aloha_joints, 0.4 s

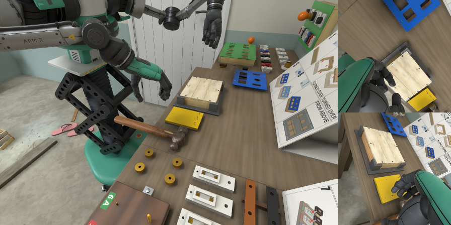R joints 67 82 -63 128 84 -51 2, 434 -205 916, 0 3 -100, 72 69 2, 52, tips 15 13 124, 21 80 125, 4 80 125, -12 81 121, -28 83 109. L joints 66 40 -38 94 83 -97 131, 550 114 999, 5 -90 -44, -9 -44 89, 6, tips 18 -32 106, 18 -62 108, 7 -44 74, -10 -41 66, -22 -39 60. Torso joints 223. Base. Camera 654 -572 1185, -31 72 -62, 92 39 -2
[1.149, 0.701, -0.668, 1.648, 1.442, -1.692, 2.283, 0.06, 0.018, -0.032, 0.106, 0.018, -0.062, 0.108, 0.007, -0.044, 0.074, -0.010, -0.041, 0.066, -0.022, -0.039, 0.060, 1.170, 1.430, -1.100, 2.238, 1.466, -0.888, 0.034, 0.54, 0.015, 0.013, 0.124, 0.021, 0.080, 0.125, 0.004, 0.080, 0.125, -0.012, 0.081, 0.121, -0.028, 0.083, 0.109, 0.223, 0.000, 0.000, 0.000]

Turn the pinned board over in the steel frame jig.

[1.147, 0.701, -0.669, 1.647, 1.441, -1.690, 2.281, 0.07, 0.018, -0.032, 0.106, 0.018, -0.062, 0.108, 0.006, -0.044, 0.074, -0.010, -0.041, 0.066, -0.021, -0.039, 0.060, 1.259, 1.289, -1.153, 2.243, 1.134, -1.049, 0.566, 0.54, 0.014, 0.014, 0.124, 0.021, 0.080, 0.125, 0.004, 0.080, 0.125, -0.012, 0.081, 0.121, -0.027, 0.084, 0.109, 0.224, 0.000, 0.000, 0.000]
